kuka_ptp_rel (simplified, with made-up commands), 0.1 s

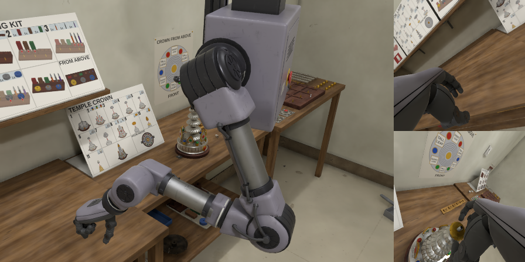R joints -21 49 116 9 -96 107, 328 -553 223, 3 0 -100, 4 -100 0, 30, tips 15 15 109, 24 77 110, 5 43 73, -11 40 65, -27 37 58. L joints -34 4 138 0 -63 0, 297 288 197, 6 6 -100, -100 5 -5, 40, tips 15 -19 124, 23 -75 125, 5 -74 125, -11 -40 66, -27 -38 59. Torso joints 660. Base. Camera -163 915 888, 28 -85 -45, -94 -33 5

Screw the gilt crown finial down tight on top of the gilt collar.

R: PTP_REL {A1 0.12, A2 0.14, A3 0.97, A4 -0.71, A5 -1.56, A6 -0.83}
R: GRIP(29.5)
R: SET_ring({ring_x 0.2, ring_y -0.3, ring_z 1.0})
R: SET_little({little_x 0.3, little_y 0.1, little_z 1.0})
L: GRIP(40.5)
